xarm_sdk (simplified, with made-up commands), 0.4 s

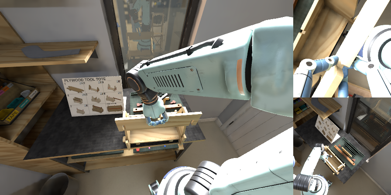R 260 37 280, -11 -25 -96, -96 27 4, 5, tips 0 -15 145, 5 7 142, -5 6 142. Base. Camera 45 180 696, 65 -25 -72, -37 -93 0
arm.set_servo_cartesian([260.0, 37.3, 279.6, 177.6, -15.6, -105.3])
arm.set_gripper_position(32)
arm.move_thumb(0.0, -15.4, 145.1)
arm.move_index(5.2, 6.6, 141.8)
arm.move_middle(-5.1, 6.5, 142.1)
base.move(0.0, 0.0, 0.0)

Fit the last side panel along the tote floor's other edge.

arm.set_servo_cartesian([248.6, 43.7, 218.1, 179.8, -15.3, -105.9])
arm.set_gripper_position(120)
arm.move_thumb(0.0, 11.2, 128.2)
arm.move_index(-17.8, -10.4, 120.8)
arm.move_middle(18.8, -10.7, 120.0)
base.move(-0.1, -0.1, 0.0)
